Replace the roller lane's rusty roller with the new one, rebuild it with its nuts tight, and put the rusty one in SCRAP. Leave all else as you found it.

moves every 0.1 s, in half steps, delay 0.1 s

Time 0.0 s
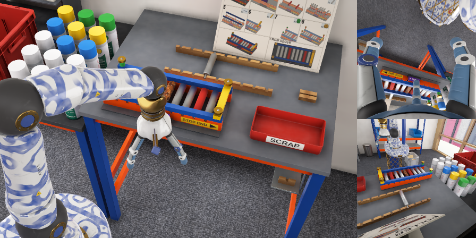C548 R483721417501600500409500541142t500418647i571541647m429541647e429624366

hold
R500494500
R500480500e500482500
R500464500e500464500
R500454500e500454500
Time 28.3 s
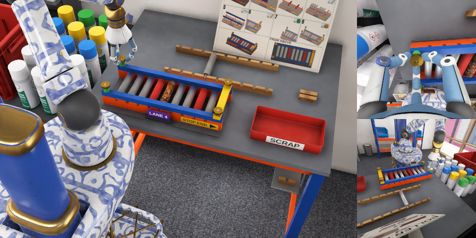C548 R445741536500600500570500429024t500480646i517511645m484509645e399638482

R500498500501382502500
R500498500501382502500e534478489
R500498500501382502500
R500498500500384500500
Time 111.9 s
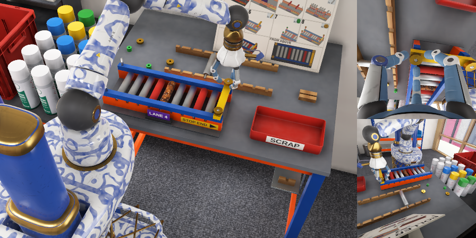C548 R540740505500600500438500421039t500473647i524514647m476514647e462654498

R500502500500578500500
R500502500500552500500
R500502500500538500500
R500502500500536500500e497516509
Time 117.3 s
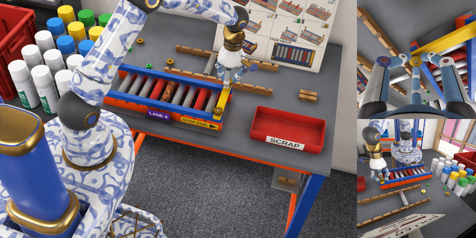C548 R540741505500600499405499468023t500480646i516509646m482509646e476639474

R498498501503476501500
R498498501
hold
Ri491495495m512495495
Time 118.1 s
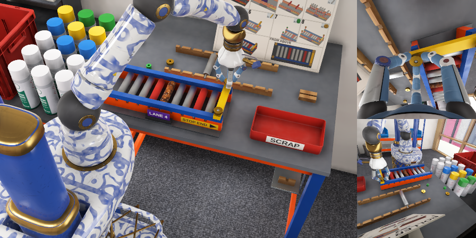C548 R540740505500600500409500459026t500478646i518510647m482510647e482637464

R500498500500568500500t500498500i501501500m498501500
R500498500500596500500t500497500i502502499m497501499
R502496499498612501500t500496501i505503500m495503500
R500496500497618499500t500497500i505503500m496503500
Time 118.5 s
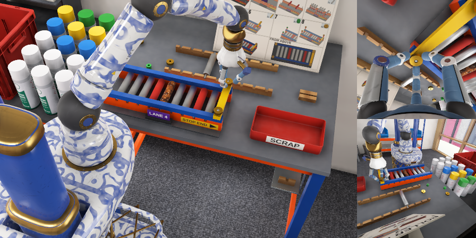C548 R540740505500600501400500504030t500476646i519511646m480511646e481637466

R500498500497618499500t500498500
R500500500500618500500t500499500
R500500500500618500500t500499500
R500500500498618501500
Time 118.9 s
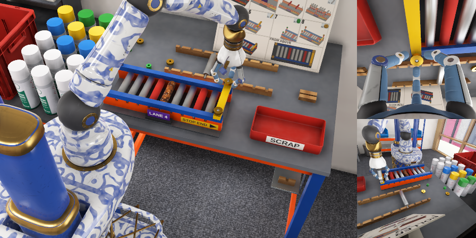C548 R540740505500600500447500585039t500473646i524514646m476514646e478638471

R500500500498616501500
R500500500497616499500e481508532
R499500498499616498500
R498500501499618498500
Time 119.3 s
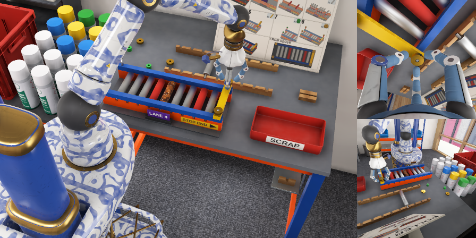C548 R540740505500600500520500598040t500472646i524514646m476514646e474639476

R500500500500618500500
R500500500500616500500
R500500500498618501500
R500500500498616501500e482518531
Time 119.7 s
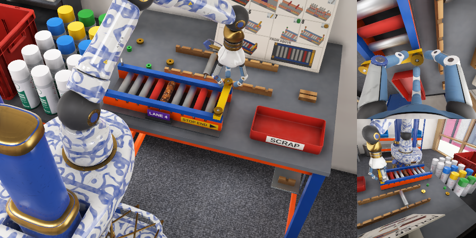C548 R540740505500600500593500538040t500472646i524514646m476514646e471641482

R500500500499616498500
R500500500499618498500
R500500500500618500500
R500500500500616500500
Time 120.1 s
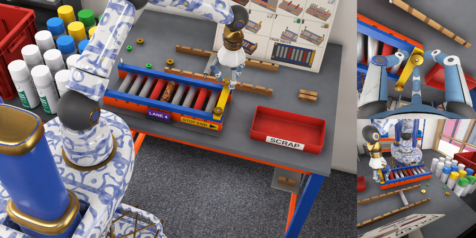C548 R540740505500600500593500464040t500472646i524514646m476514646e467644488

R500500500497616499500e484524530
R500500500497618499500
R498500501500616500500
R499500498500618500500
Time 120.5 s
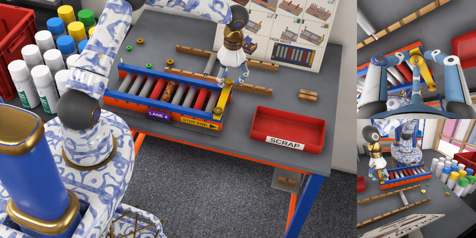C548 R540740505500600500533500406040t500472646i524514646m476514646e464649493

R499500498500618500500e488528525
R501500502499618498500
R500500500497618499500
R500502500498616501500e491538526
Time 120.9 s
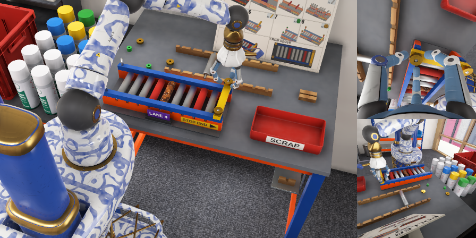C548 R540740505500600500440500420040t500472646i524514646m476514646e462654498

R500502500500596500500
R500502500500568500500
R500500500500548500500
R502502499498540501500
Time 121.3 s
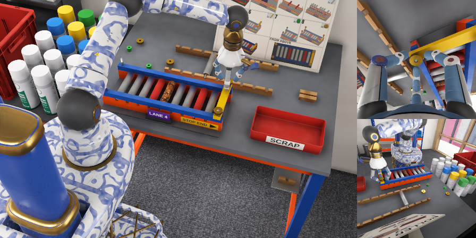C548 R540740505500600500404500471040t500472646i524514646m476514646e460660502

R500502500498540501500e498518511
R501502497500540500500e490572536
R500500500500526500500e489582537
hold
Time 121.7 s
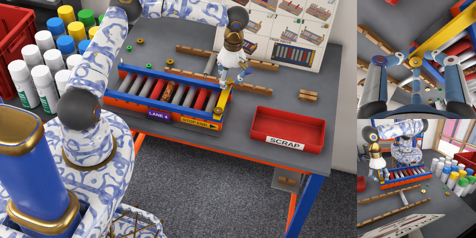C548 R540740505500600500400500500040t500472646i524514646m476514646e459667506

hold
hold
hold
hold
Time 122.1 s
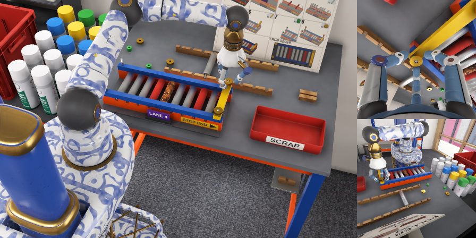C548 R540740505500600500400500501040t500472646i524514646m476514646e459672508

Rt500504500i496498500m504498500
hold
Rt500504500i496498500m504498500
Rt500504500i496498500m504498500
Rt500504500i496498500m504498500
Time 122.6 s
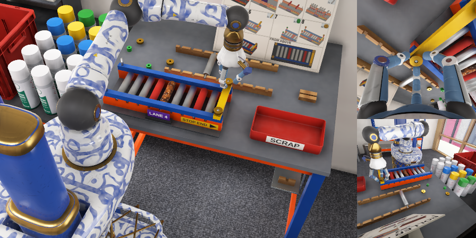C548 R540740505500600500400500501033t500476646i521512646m479512646e459672508

Rt500501500i499499500m501499500
Rt500503499i495497498m505497498
Rt500506497i492495496m508495496
R500500500500480500500
R500500500502434499500t500507498m508495497e501492497
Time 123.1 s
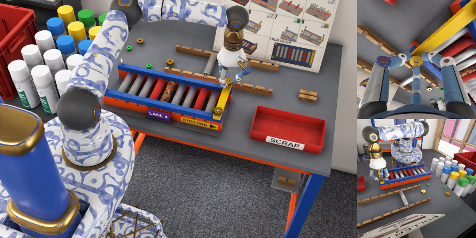C548 R540740505500600500400500501025t500479646i517510646m482511646e459672508

R500500500502400499500
R500498500500388500500i493495496m509496496
R500500500500384500500t500508497i491494496m511495495e502478492
R499500498500386500500t500509496i490493495m512495494
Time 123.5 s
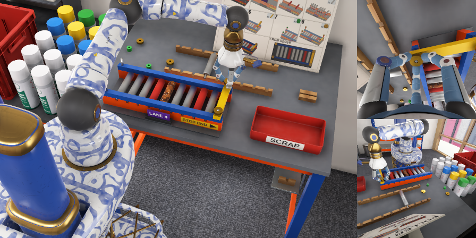C548 R540740505500600500419500442024t500480646i516510646m482510646e459669507

R499500498502386499500i490492495m512494494e502480492
R502498499503384501500
R500498500500384500500
R500500500500386500500m512495495e504478488
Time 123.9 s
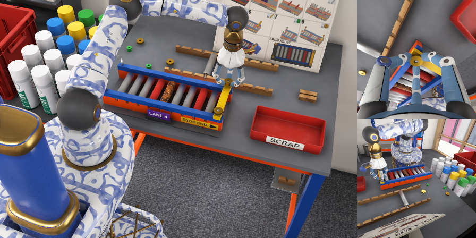C548 R540740505500600500479500402024t500480646i516510646m482510646e460664504

R500498500500386500500
R500498500501384502500
R499500498501386502500e506476484
R499500498502386499500
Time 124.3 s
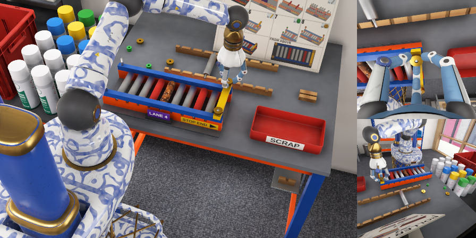C548 R540740505500600500568500426024t500480646i517510646m483510646e461659501

R499500498502386499500
R499498498501386502500e509478482
R500498500501386502500
R500500500500384500500
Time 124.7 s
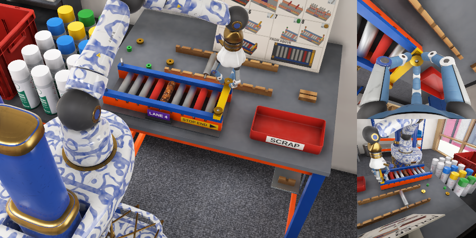C548 R540740505500600500600500501024t500480646i517510646m483510646e462654497

R499500498500384500500e510478479
R499498498500384500500
R499500498500386500500
R499500498501386502500e513480477
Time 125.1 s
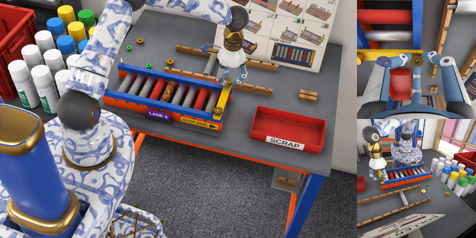C548 R540740505500600500565500576024t500480646i517510646m483510646e465649493

R499498498501386502500
R499500498500386500500
R499500498500388500500
R499498498500386500500e513486477
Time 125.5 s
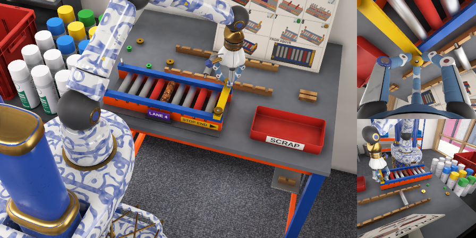C548 R540740505500600500497500600024t500481646i517510646m483510646e468644487

R501500497500386500500
R499500498500384500500
R501498497501384502500e515488475
R501500497501386502500
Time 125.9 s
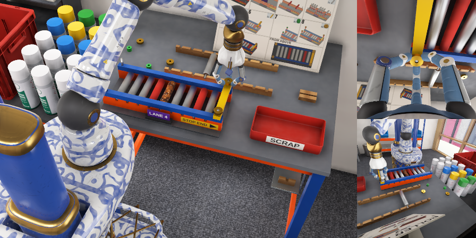C548 R540740505500600500423500564024t500480646i517510646m482510646e471641481

R501500497500396500500
R499500496500412500500e522486458
R498500497500426500500e534486443
R499500496501438502500e546488428
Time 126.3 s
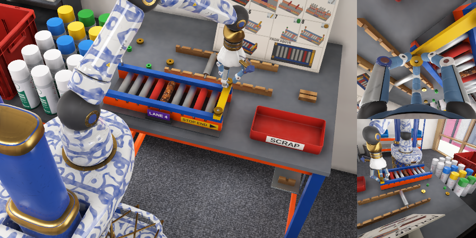C548 R540740505500600500401500490024t500480646i516510646m482510646e475639475

R501498497501462502500e535494445
R502498499502486499500
hold
hold
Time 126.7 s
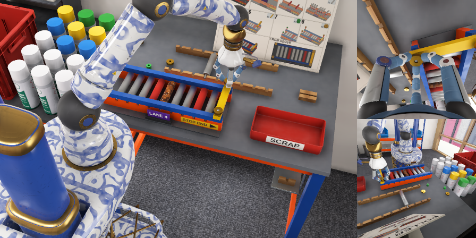C548 R540740505500600500411500454024t500480646i516510646m482510646e482637465

R501500497500510500500t500507497i493494496m510497496
R499500498500520500500t500502499i498498499m504499499e506500494
R499498498498536501500t500499500i500501500m499500500
R501498497498552501500t500499500i500501500m498500500
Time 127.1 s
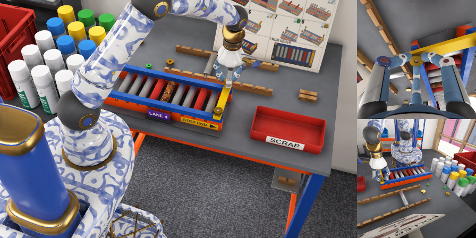C548 R540740505501600500408501460025t500479646i517509646m482510646e482637465

R500498500500580500500t500499500i501502500m498500500
R498496501500604500500t500498500i502502500m498501500
R500496500500614500500t500495500i506504500m496502500
R500498500500618500500i506503500m496503500
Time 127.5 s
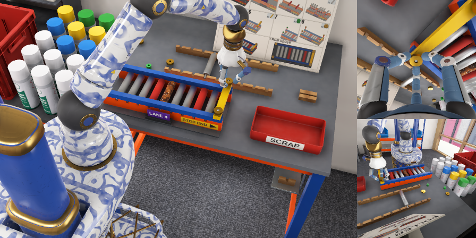C548 R540740505500600500401500514029t500477646i518511646m480511647e480637467

R500500500498616501500
R500500500497618499500
R500500500497616499500t500499500i501500500
R498500501500616500500
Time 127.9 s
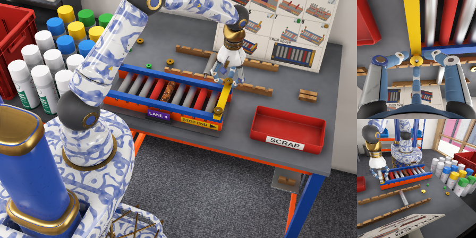C548 R540739505500600500447500585039t500473646i524514646m476514647e477638472

R500500500500616500500
R500500500498616501500
R500500500497614499500e482512531
R500500500499616498500
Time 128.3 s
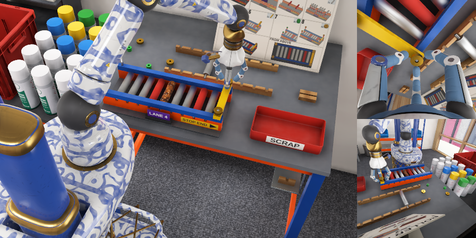C548 R540739505500600500530500595040t500472646i524514646m476514647e474639477

R500500500500616500500
R500500500500618500500
R500500500499618498500e482516531
R498500501497616499500
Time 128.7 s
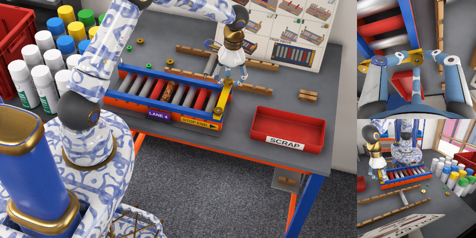C548 R540739505500600500592500540040t500472646i524514646m476514647e470641483

R500498500500616500500
R502500499500616500500
R500500500500616500500
R498500501498616501500e484524530
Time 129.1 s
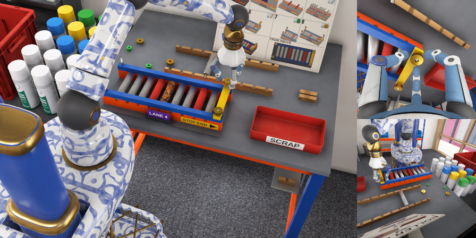C548 R540739505500600500590500456040t500472646i524514646m476514647e467645489

R499500498497616499500
R500500500499616498500
R500500500499618498500
R500500500500616500500
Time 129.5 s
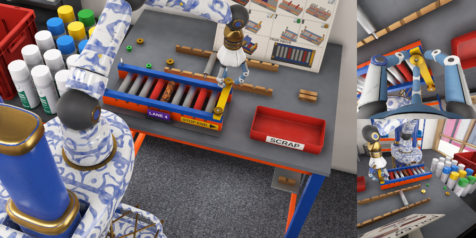C548 R540739505500600500525500403040t500472646i524514646m476514647e464650494

R500500500500616500500e490530524
R500500500498616501500
R500502500498618501500e491536526
R500502500499614498500
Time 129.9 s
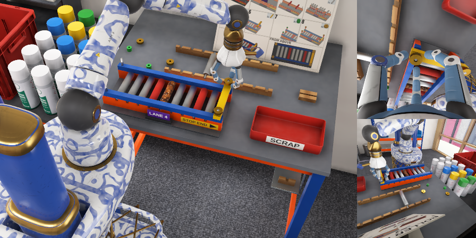C548 R540739505500600500452500412040t500472646i524514646m476514647e461656499

R500502500499594498500e492530520
R500502500500572500500
R502504499498562501500
R501502497498556501500e495554525
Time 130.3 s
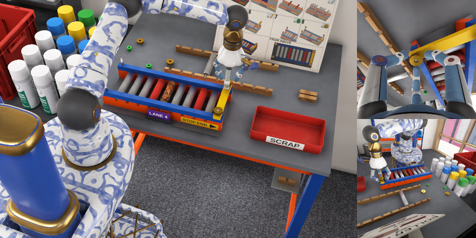C548 R540740505500600500403500474040t500472646i524514646m476514647e460662503

R500500500500532500500e492560527
hold
hold
hold
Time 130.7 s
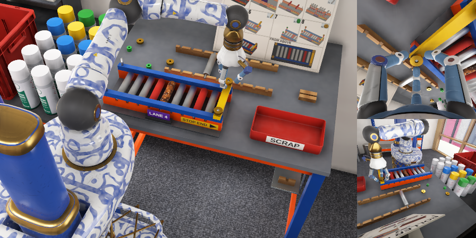C548 R540740506500600500400500499040t500472646i524514646m476514647e459670507

R500500500500500500500
Rt500503500i497499500m503498500
Rt500505500i496498500m505497500
Ri496498500
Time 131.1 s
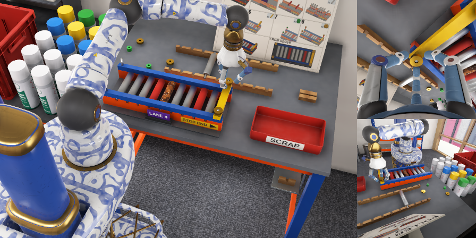C548 R540740505500600500400500499037t500474646i523514646m477513647e459670507

Rt500505500i496497500m505497500
Rt500505500i496497500m504498500
Rt500501500i499499500m502499500
Rt500503498i496498498m506497497
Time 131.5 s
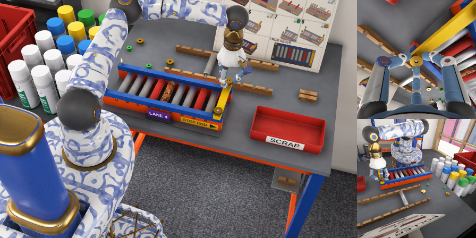C548 R540740505500600500400500499027t500479647i519511647m481511647e459670507

Rt500506497i492496496m509495495
R499500498500490500500
R499500498500450500500m508495496
R500498500500408500500i493496497e503484493
R500498500501388502500t500506498m510496496
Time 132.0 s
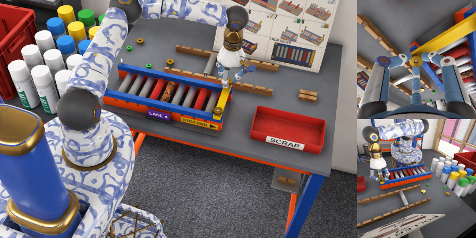C548 R540740505500600500403500475024t500480646i517510646m482509646e459669506

R500498500501386502500t500507497i492495496m511495495
R500498500502386499500t500508497i491494496m512495495e500476490
R497498499502384499500
R497500499500386500500e502478489
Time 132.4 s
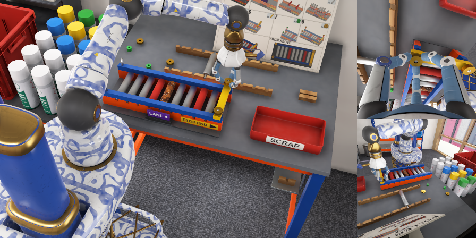C548 R540740505500600500454500411024t500480646i517509646m483509646e460664504

R499498498501384502500
R499498498502386499500e507476486
R499500498502386499500
R497498499500386500500i490496495m510494495
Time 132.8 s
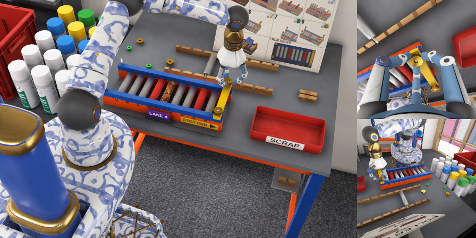C548 R540740505500600500536500407024t500480646i518509646m483509646e461659501

R499500498501386502500e509476482
R499500498501386502500
R499500498500386500500
R499500498500386500500
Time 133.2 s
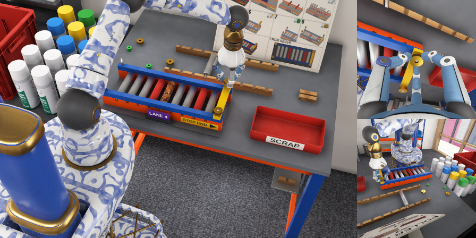C548 R540740505500600500593500464024t500480646i518510645m483510646e462653497

R499498498500386500500e510480479
R499498498501384502500
R499500498501386502500
R501500497501388502500
